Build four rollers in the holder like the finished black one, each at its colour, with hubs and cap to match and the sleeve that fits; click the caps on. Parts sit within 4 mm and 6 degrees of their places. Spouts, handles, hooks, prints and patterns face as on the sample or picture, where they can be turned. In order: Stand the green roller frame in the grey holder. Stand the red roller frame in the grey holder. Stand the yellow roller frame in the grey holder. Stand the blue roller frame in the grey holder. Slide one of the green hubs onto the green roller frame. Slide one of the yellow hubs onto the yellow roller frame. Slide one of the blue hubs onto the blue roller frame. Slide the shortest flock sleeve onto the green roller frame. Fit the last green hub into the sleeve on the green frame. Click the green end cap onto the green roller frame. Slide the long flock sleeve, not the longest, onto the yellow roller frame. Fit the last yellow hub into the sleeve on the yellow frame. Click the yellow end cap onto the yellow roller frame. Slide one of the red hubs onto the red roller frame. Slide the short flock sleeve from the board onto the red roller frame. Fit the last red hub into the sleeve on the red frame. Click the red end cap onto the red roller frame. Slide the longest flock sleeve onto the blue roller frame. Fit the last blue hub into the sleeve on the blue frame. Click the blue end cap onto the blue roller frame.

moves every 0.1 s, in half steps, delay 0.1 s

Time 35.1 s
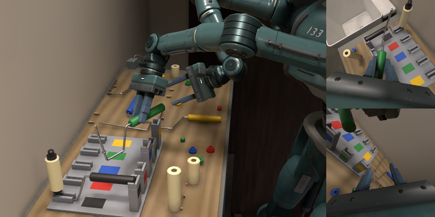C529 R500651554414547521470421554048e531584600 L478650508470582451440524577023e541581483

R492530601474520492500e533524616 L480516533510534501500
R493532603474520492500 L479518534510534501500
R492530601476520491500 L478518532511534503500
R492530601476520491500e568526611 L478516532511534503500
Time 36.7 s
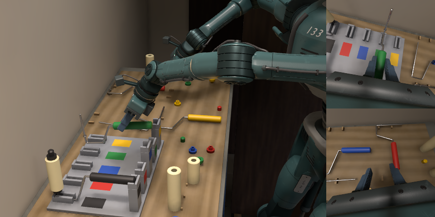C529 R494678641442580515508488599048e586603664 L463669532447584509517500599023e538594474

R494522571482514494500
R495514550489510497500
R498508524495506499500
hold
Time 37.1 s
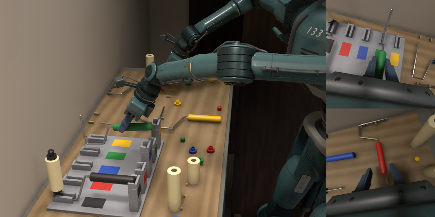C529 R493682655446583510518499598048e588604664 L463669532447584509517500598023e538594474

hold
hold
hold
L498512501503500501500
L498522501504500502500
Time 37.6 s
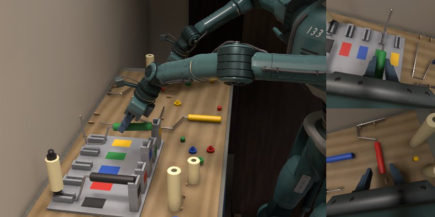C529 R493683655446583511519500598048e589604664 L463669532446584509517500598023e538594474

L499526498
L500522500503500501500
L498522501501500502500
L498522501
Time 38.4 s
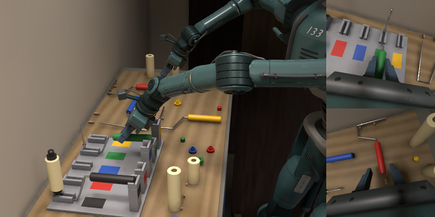C529 R493683655446583511519500598048e588604664 L462679532442581512517498598023e538600475

L503512501e499510494
L503510501502500503500e501516490
Le499512494
L502506499500500500500
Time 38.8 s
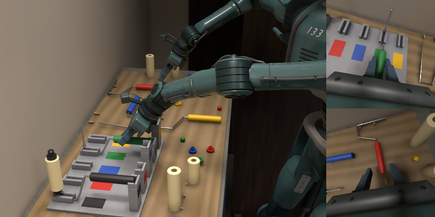C529 R493683655446583511519500598048e588604664 L463680532438578512517498599023e538602474

hold
hold
L500500500
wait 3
R494514501 L500500500500500500521
R489532502499500498500
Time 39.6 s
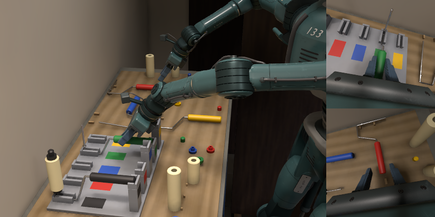C529 R493683655446583511519500598048e589604664 L463680532438578512517498599023e538603474

R487546501
R487548501 L500498500
R493540500498502501500 L502484499
R497530499498502501460 L502466496499498498504
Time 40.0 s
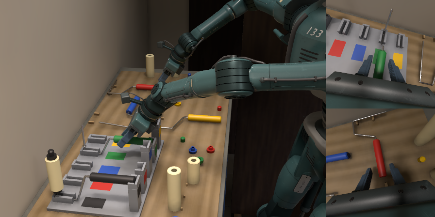C529 R491691656447584510519500598048e582605663 L463680532438578512517498599044e538602474

R500516500500500500460 L505454490496492498500
R500506500500498500460 L510448482495484499500
R501500502500500500463 L515444474492476498500
L520440467490470495500
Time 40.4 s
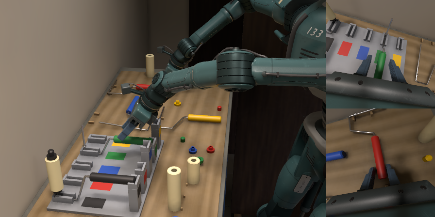C529 R490695655446584510519501598027e580606662 L464671530439579506511501599048e538596472

L523438465487466494500
R500496500 L524436462488464496500
R500482500 L525436464488464496500e510450517
R499466498 L525436464487464494500e510458517
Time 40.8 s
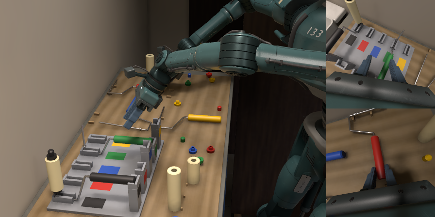C529 R490695656447584510519501598023e580606662 L469658522442580486487509599048e539586472

R500458493503498501500 L525436464487466494500e510462517
R498456482505496501500 L525436464488466496500e511466514
R501458455510492505500 L525436464488464496500
R503462428517486508500 L526436465488464496500
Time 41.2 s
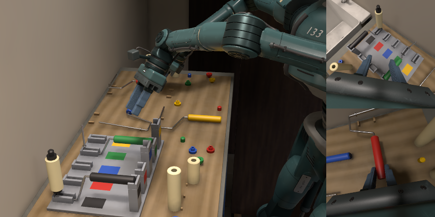C529 R490687654446584511518499598023e583605663 L474644515452580464463518591048e542577476

R503462414521484508500 L526434463488466496500
R502460407524482509500 L527434464487466494500
R503462405524482509500e463492490 L527436467487466494500
R503462402522482510500e456490485 L524440471488468496500
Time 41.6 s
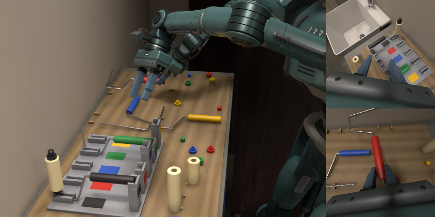C529 R491679637440578517507484598023e582604663 L480630507467578447442527577048e544572479

R503460402522480510500e450492479 L519452474489474497500
R504462404523480507500 L515466482492482498500
R503462402523482507500 L508484490497490499500
R503462402522482510500
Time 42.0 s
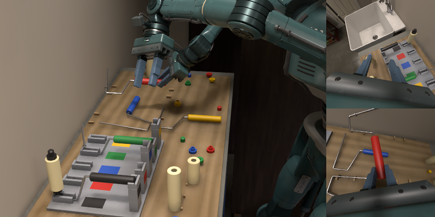C529 R491670615433571521495467594023e571603658 L485619502480574436429534562048e546569482

R503460402522482510500e427492449
R504460404524482509500e423486444
R503460402524480509500e424482434
R503462402522480510500e428486424
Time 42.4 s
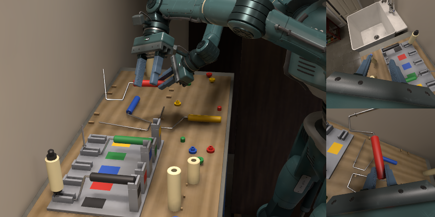C529 R492661594425562524486450586023e555601648 L485619501481574436428534560048e545568482

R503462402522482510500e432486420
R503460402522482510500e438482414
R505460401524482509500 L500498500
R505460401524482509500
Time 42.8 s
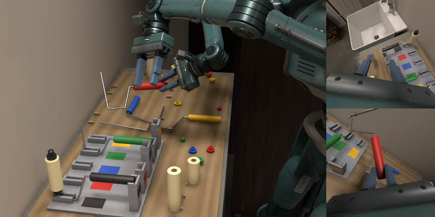C529 R493653573418553523478435573023e540597630 L485619501481574435428534560048e546569482

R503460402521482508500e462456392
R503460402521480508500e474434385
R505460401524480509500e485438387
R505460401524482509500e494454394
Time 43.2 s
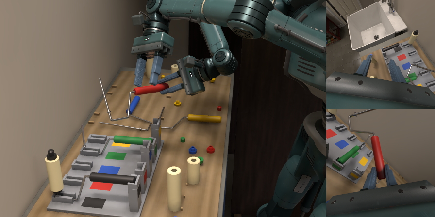C529 R493644552412544520474422557023e531588607 L485619501481574435428534561048e546569482

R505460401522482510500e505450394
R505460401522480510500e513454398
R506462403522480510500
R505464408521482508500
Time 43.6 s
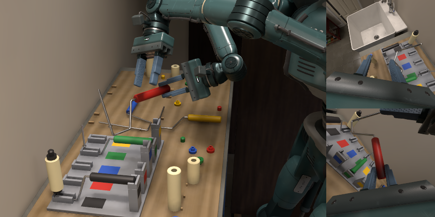C529 R494636530407535515473412538023e532578584 L485619501481574436428534561048e546569482

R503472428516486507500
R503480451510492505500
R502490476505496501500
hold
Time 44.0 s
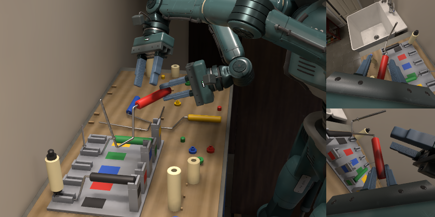C529 R495630514405529509474406523023e535575572 L485619501481574436428534561048e545569482

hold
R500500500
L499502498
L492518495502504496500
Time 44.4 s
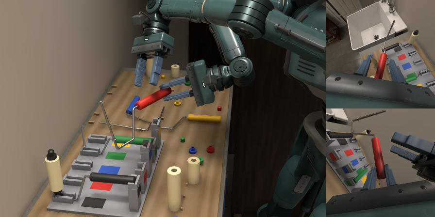C529 R495629513405529509473406522023e535575571 L485619501481574436428534561048e546569482

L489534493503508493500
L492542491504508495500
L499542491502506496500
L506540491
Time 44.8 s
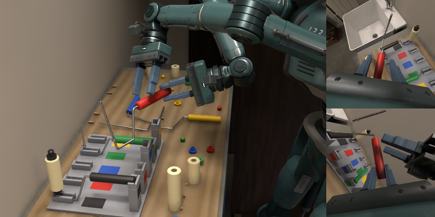C529 R495629513405529509473406522023e535575571 L483626500480576438432535565048e544571480

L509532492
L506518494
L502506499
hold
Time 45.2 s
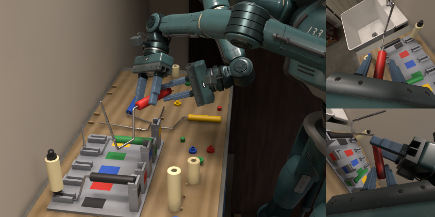C529 R495629513405529509473406522023e535575571 L485631498480576438433536565048e543573477

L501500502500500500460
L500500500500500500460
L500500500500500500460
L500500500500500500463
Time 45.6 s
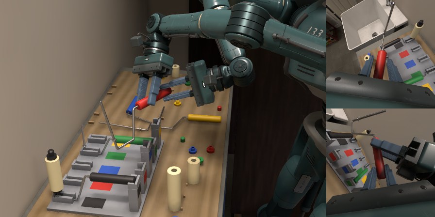C529 R495629513405529509473406522023e535575571 L485632498480576438433536565032e543573477

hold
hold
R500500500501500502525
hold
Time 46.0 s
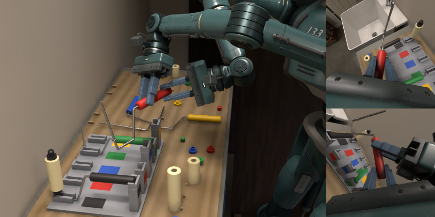C529 R495629513405529509473406522023e535575571 L485632498480576438433536565023e543573477

hold
hold
hold
hold
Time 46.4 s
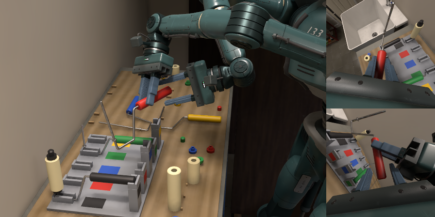C529 R495629513405528509474406522048e535575571 L485632498480576438433536565023e543573477

R503498501
R519494500
R537488499
R551488499499502498500e518470480
R554492504496504498500e521466478 L500500500
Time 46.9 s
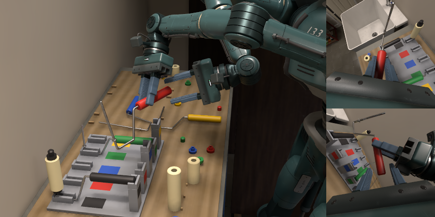C529 R500628513405529509474406522048e535574570 L485632498481576438433536565023e543573477

R544504518493510493500e509486495 L495504499503506501500
R528522534487516487500e500496507 L486512499505512501500
R520534549483520484500e504488510 L477520497508520502500
R522540555482524483500e504484514 L471526494510528501500
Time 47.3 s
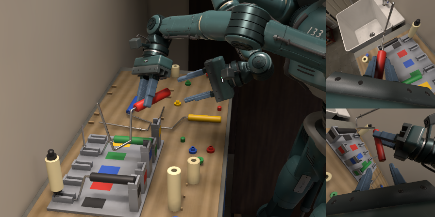C529 R509630518408536515470410532048e538570568 L482633498476578442437533570023e543573476

R524542555481526481500e494498525 L468528494513530502500
R524542558480526479500e493500527 L466530495514532503500
R524542558479526480500e494496532 L465532496514532503500
R524542555480526482500e490506537 L467530497513532502500
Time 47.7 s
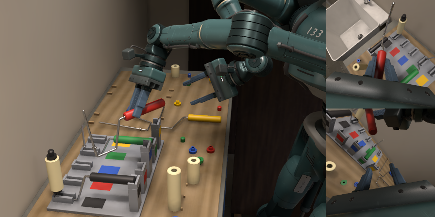C529 R514639530418551524466421550048e537568573 L475640497463582456454525585023e543575468

R524542555481524481500e484518547 L467530497513532502500
R524542555480524479500 L467530497511534503500
R524542555480526479500 L467530497512532504500
R526542554481526481500 L469530495514532503500
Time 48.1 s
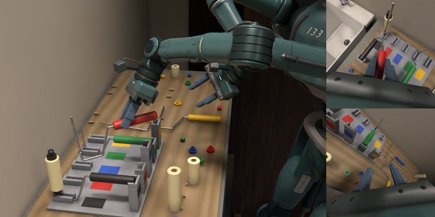C529 R519648542431566529467435568048e535571583 L468647496453584474476517596023e543579459

R528542553481526481500 L469530495513532502500
R528542553481526481500 L469530495513532502500
R525540553480524482500 L469528500513532502500
R525540553480524482500e502540583 L471528499513530502500
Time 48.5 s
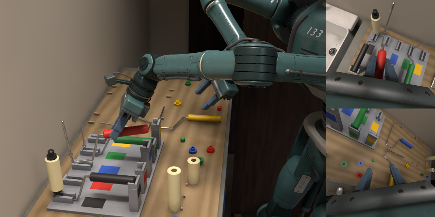C529 R525658554447579530473450582048e532577596 L461653495447585494500507600023e543585451

R527540552480526479500e508540586 L477532497511524503500
R527540552480526479500 L485538498507518503500
R525540553480524482500 L492542498504510502500
R527540552480524482500 L497538499
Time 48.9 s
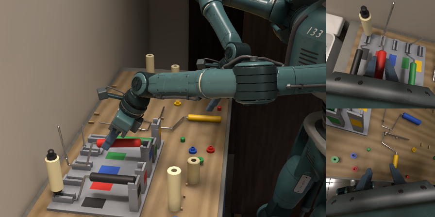C529 R531666565464590525484467593048e534585615 L457661495446584508516501599023e543593447

R527538552481524481500 L500524500500502500500
R526538550481526481500
R526538550481526481500
R526538550480524482500
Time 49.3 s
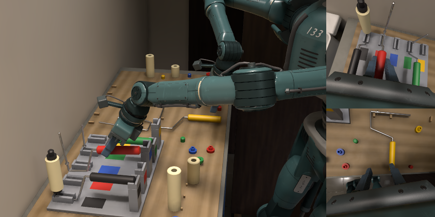C529 R537675576481597516498483599048e543592634 L456665495446584509518500598023e543596447

R525536548480524482500e569520575
R524534544482522483500e568528562
R519526535486518485500e562532551 Le499494503
R513518525489512490500
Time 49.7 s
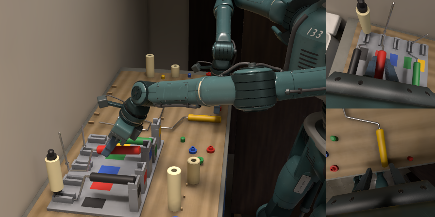C529 R542683585496600504514497599048e558598650 L457665495446584509518500598023e543596447

R506510513495508496500
hold
L500500500
hold
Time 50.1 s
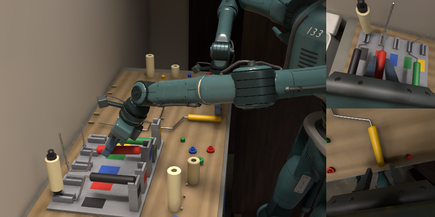C529 R543685588499600500519500598048e564601654 L457665495446584509518500598023e543595447

hold
hold
R500500500 L500512500
L500522500
L500526500
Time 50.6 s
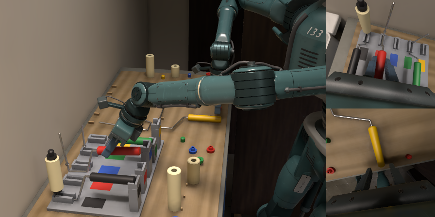C529 R543684588499600500519500598048e564601654 L457667495446584509518500598023e543596447

L500520500
L501520502
L500518500
L498520501500498504500
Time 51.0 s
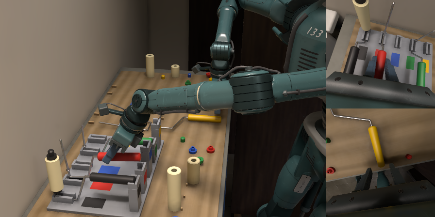C529 R543685588499600500519500598048e564601654 L456671495446584509517501598023e542598448

L497518502501500506500
L498516501501500506500
L500512500502500508500
L502512499501500509500
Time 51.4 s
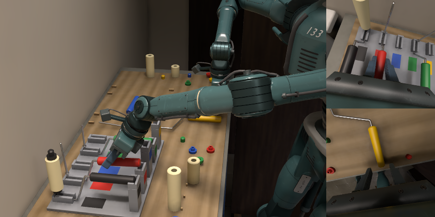C529 R543685588499600500519500598048e564601654 L456675495443581509517501599023e542601448

L504512500500500507500
L504510500500500504500
L503510501
hold
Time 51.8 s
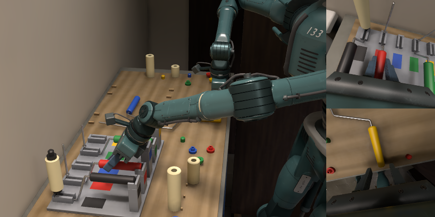C529 R543685588499600500519500598048e564601654 L457677495439578510517501599023e543602447

L500504500
hold
hold
L500500500
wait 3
R495514503 L500500500500500500521
R490530504
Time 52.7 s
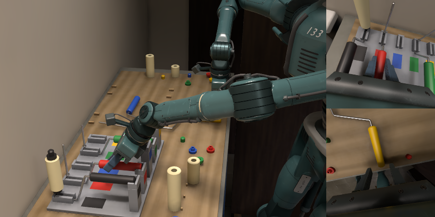C529 R543685588499600500519500598048e564601654 L457678495439578510517501599023e543602447

R488542503
R488546503499500498500 L500498500
R492540502 L500484500
R497530502500500500460 L500468500500498500504
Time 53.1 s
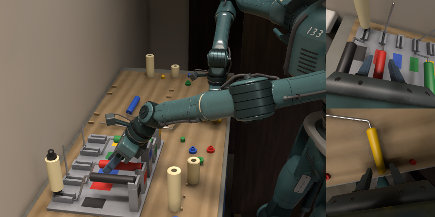C529 R541693589500600500519500598048e561604652 L457677495439578510517501599044e543602447

R500516500500500500460 L502462499502494499500
R500504500500500500460 L504462500502488496500
R500500500500500500464 L505462501502478496500
L508462502502470496500
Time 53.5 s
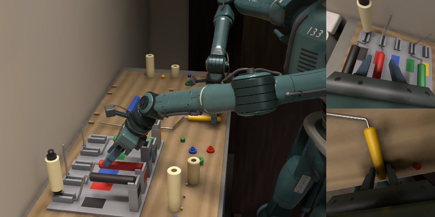C529 R541697589500600500519500598027e560606651 L457670495439579508512500599048e543598446

L511462503504468495500
R500496500 L510462501504466495500
R500482500501498502500 L512462500503464493500
R498462501 L514460503503464493500e495472526
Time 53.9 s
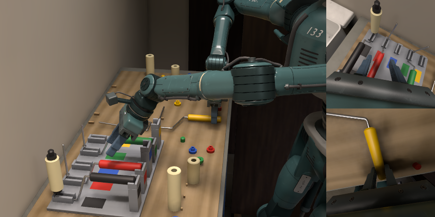C529 R541696589500600500519500598023e560606652 L459662495441581496489497599048e543593449

R498434501507494503500e506468506 L513460502504464495500e497470525
R496416498513490506500e497460499 L513460502504464495500
R491422489518486510500e478464483 L513462502504464495500
R486440481521482511500e458470465 L513462502503466493500
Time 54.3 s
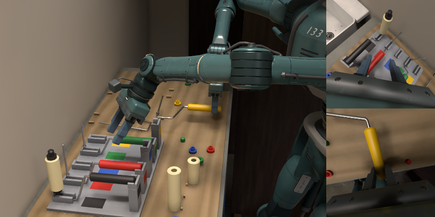C529 R540684589497600505514496599023e561600652 L462653496448584483462495593048e542588454

R480456475523478511500e441472445 L511462503503466493500
R476468468524476513500 L511460503504464495500
R476472465526476515500 L514460503504464495500
R476472465526476515500 L515460502504466495500
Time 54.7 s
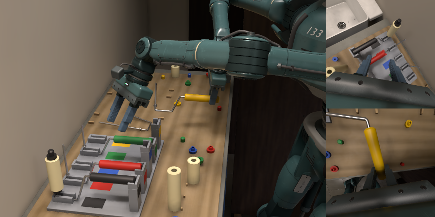C529 R536673584487597521500479598023e550594642 L465645496457586473439494579048e541584460

R476472465526476515500 L515460505504466495500
R475472464527476514500 L514460503503464493500
R475470464527476514500 L515462505503464493500
R475470464526476515500 L515462505504466495500
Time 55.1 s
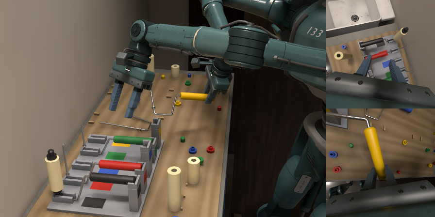C529 R531667576472589536486459590023e538590625 L468636497469589466420495560048e541581466

R475470464526476515500 L515460505502466496500
R474468462526476515500e481474420 L514460503502464496500
R470470459524478513500e487474421 L513462506504466495500
R468470459524478513500e495466419 L513464506504468495500
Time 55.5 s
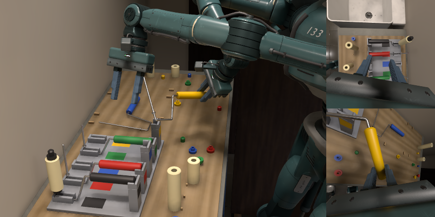C529 R526660568456577546476440577023e532585607 L471628498482591462407497537048e541579474

R464470456526476515500e503454414 L512472504502474496500
R461468456526476515500e508462420 L508480502502482496500
R460468454526476515500 L504490500
R456468452526476515500 L501498502
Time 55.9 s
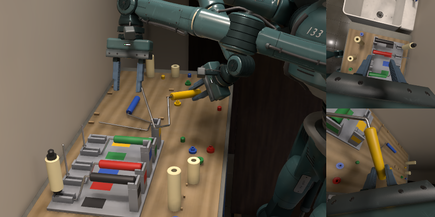C529 R518654559440562551472424559023e532577589 L474621499493592462402500518048e542579481

R453468449526476515500
R453468449524476513500
R449466447526476515500
R446468446526476515500
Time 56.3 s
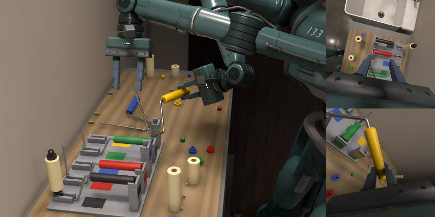C529 R508647548426545549471412538023e534574577 L474621499493592462402500518048e542579482

R447468444526476515500
R444468443526474515500e512498462
R446468442524474513500e511500465
R446470442526476512500e511502468
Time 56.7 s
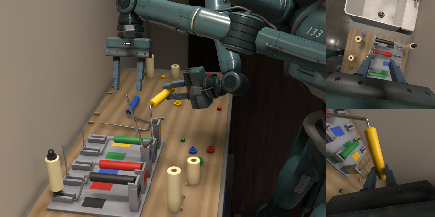C529 R496639536414528542476404514023e537573566 L474621499493592462402500518048e542579482

R446468442526476515500e504512476
R446470442526476515500e497520488
R447470444524476513500e495520491
R450470446524476513500e495518496
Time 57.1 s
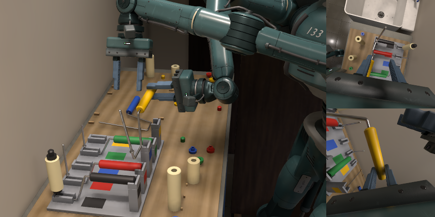C529 R484633524405511531485401491023e538575561 L474621499493592462402500518048e542579482

R461478456518480510500e496514498
R472486470511486507500e496512500
R486492485507494503500e495508503
R497498495503498501500
